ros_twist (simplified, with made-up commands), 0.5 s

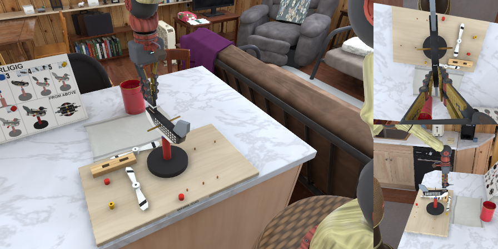R 695 38 272, 3 1 -100, -7 100 0, 12. Base. Camera 31 328 692, 67 -43 -60, -55 -84 -2

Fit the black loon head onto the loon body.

twist: {linear: {x: 0.000, y: 0.000, z: -0.005}, angular: {x: 0.00, y: -0.01, z: 0.00}}
gripper: {position: 0.032}
cmd_vel: {linear: {x: 0.000, y: 0.000}, angular: {z: 0.000}}
